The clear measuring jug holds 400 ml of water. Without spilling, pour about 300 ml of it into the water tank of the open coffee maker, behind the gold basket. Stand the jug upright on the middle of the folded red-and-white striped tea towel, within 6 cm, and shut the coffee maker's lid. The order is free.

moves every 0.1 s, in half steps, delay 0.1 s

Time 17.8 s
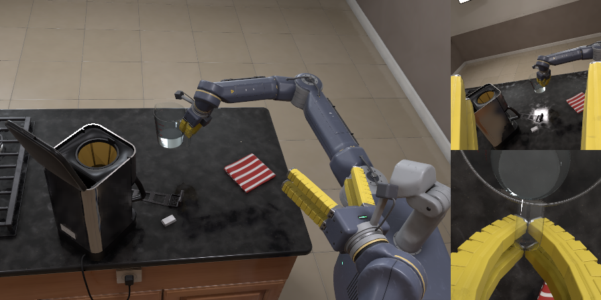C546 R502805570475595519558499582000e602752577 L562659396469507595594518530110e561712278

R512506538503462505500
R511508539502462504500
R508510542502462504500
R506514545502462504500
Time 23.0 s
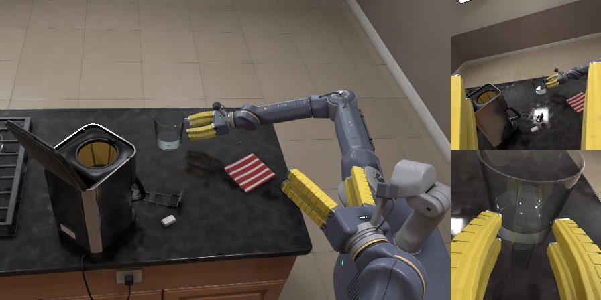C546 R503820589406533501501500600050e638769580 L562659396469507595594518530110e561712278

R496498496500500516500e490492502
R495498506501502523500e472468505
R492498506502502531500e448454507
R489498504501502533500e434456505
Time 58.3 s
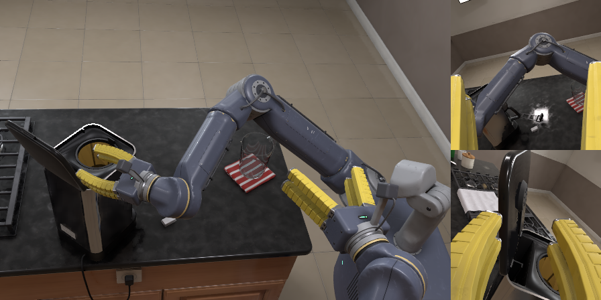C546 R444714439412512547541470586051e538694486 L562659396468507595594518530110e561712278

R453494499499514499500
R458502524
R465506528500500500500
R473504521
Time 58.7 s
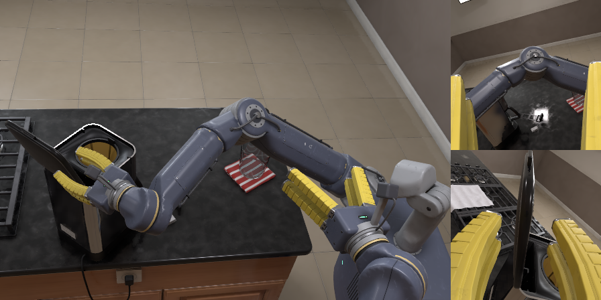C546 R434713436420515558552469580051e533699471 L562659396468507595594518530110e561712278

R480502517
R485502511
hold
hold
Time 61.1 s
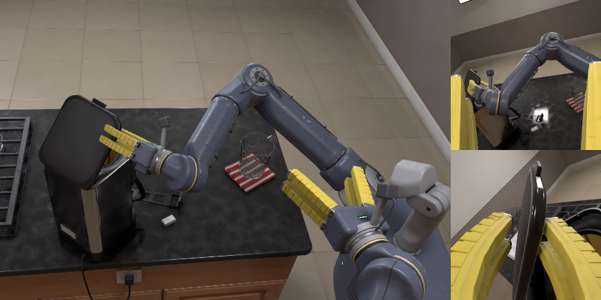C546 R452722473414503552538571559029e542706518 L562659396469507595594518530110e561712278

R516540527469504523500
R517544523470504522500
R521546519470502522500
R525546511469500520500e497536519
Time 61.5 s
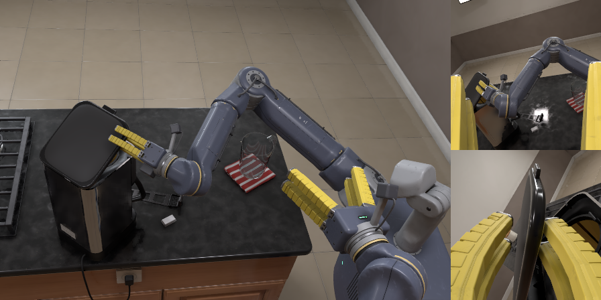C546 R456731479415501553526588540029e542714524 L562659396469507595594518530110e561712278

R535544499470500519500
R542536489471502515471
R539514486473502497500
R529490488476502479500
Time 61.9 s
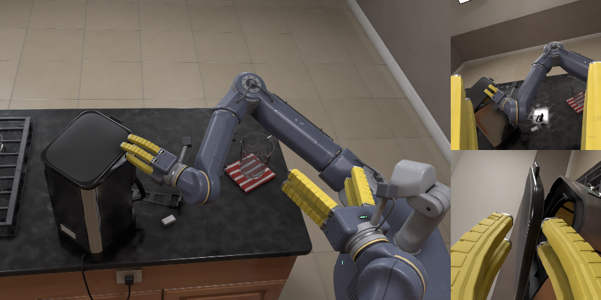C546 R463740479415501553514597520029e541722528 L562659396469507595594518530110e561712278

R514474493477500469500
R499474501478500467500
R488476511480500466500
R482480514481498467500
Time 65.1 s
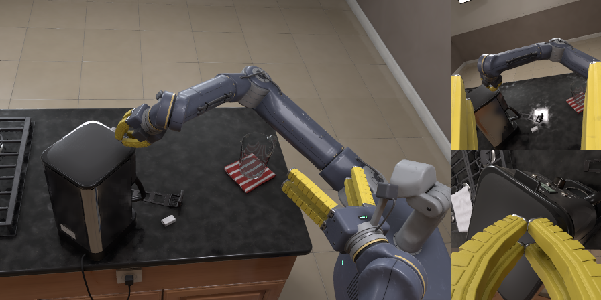C546 R459737490444576533576563484000e546717533 L562659396469507595594518530110e561712278

R598468528507482493540
R602478529507482493540
R602484529508482494540
R601488528508482494540
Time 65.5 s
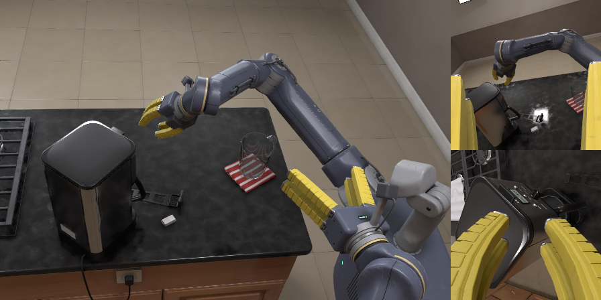C546 R478730495443576530579561497042e559712545 L562659396469507595594518530110e561712278

R595492525507482493540
R578494524505486491540
R559496518504490493500
R543500512504492496500
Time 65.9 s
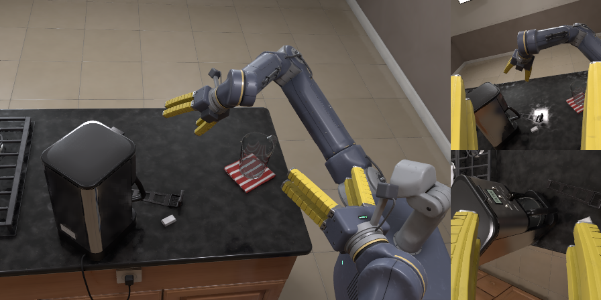C546 R499728501442577526581557511103e575712557 L562659396469507595594518530110e561712278

R533500508503494497500
R519500506
hold
hold
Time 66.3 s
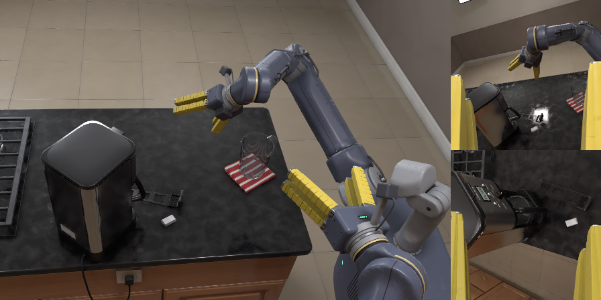C546 R505728503442577525581556515110e578712559 L562659396469507595594518530110e561712278

hold
hold
hold
hold
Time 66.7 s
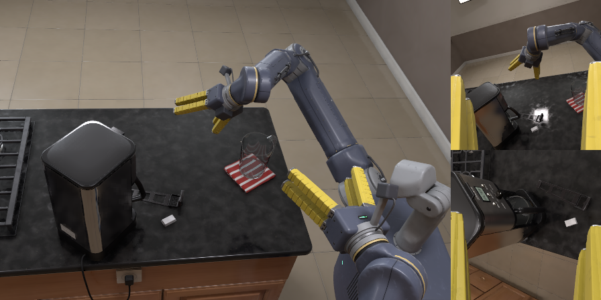C546 R505728503442578526582556515110e578712559 L562659396469507595594518530110e561712278

hold
hold
hold
hold
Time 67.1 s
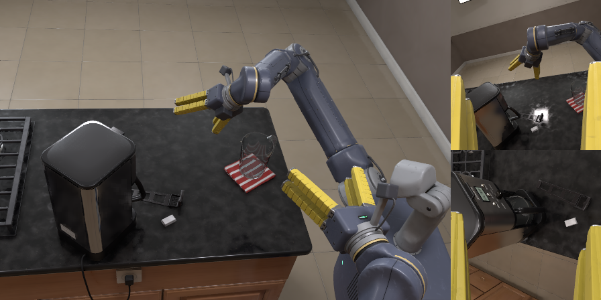C546 R505728503443578526582556515110e578712559 L562659396469507595594518530110e561712278

hold
hold
hold
hold
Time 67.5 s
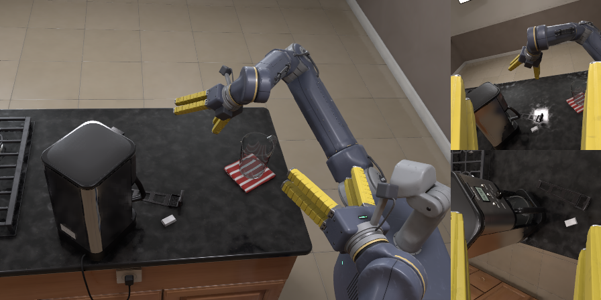C546 R505728503443578526582556515110e578712559 L562659396469507595594518530110e561712278

hold
hold
hold
hold
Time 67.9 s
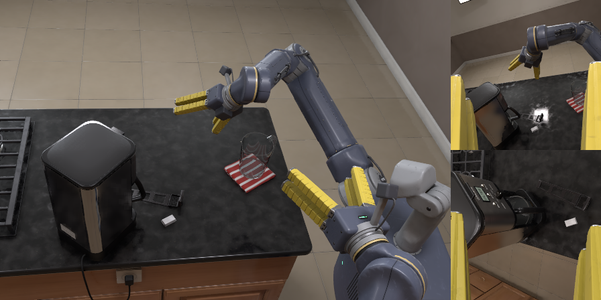C546 R505728503443578526582556515110e578712559 L562659396469507595594518530110e561712278

done
